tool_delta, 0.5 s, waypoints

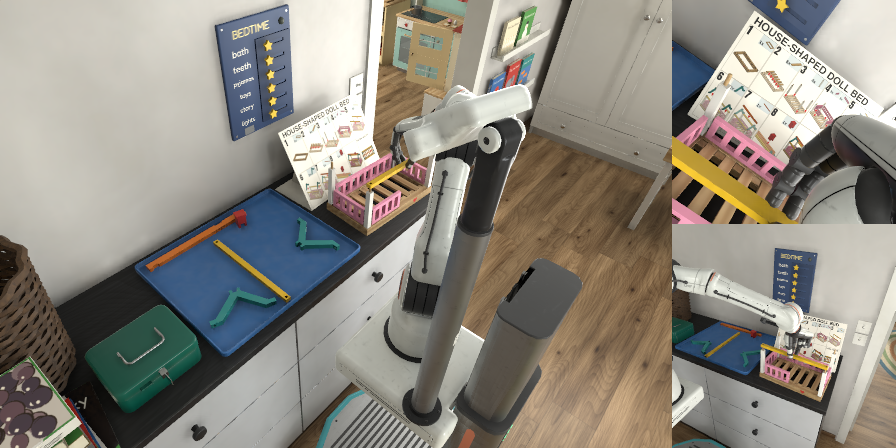R 245 864 1285, -3 100 2, -70 -3 71, 12, tips 21 50 176, 33 84 178, 8 83 177, -14 61 79, -31 60 72. Base. Camera 1086, 1 67 75, 100 -2 0

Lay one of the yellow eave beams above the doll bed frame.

R500499513500500500488t503530488i498484494m500486494r500500500l501499500 B500500500
